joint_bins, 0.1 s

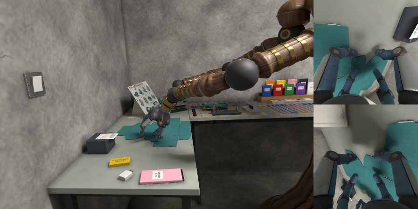R joints 55 65 -94 77 58 -45 -105, 902 -371 839, 58 15 -80, -60 75 -29, 79, tips 0 -50 179, 48 -3 179, 0 49 179, -49 0 179. L joints 13 70 -97 68 40 -54 -57, 914 -58 839, 59 -12 -80, 55 79 29, 79, tips 0 49 179, 48 1 179, 0 -50 179, -50 0 179. Torso joints 356. Base. Camera 701 992 1236, 14 -97 -21, -99 -13 -8

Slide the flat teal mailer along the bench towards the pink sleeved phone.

130 126 127 136 120 125 136 104 128 128 128 128 128 128 128 128 128 128 128 128 136 127 126 140 124 124 131 104 128 128 128 128 128 128 128 128 128 128 128 128 128 128 128 128
